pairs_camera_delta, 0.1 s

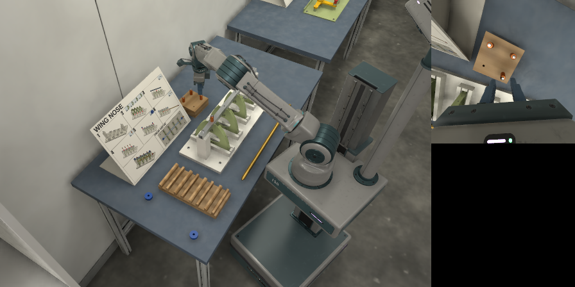R -70 -254 1673, 0 62 78, 7 -78 62, 32. Base. Camera 1255, 0 -62 -78

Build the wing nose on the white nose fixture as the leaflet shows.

position x=+0 y=+11 z=+12 rotation rx=+0.1 ry=+0.0 rz=+0.0
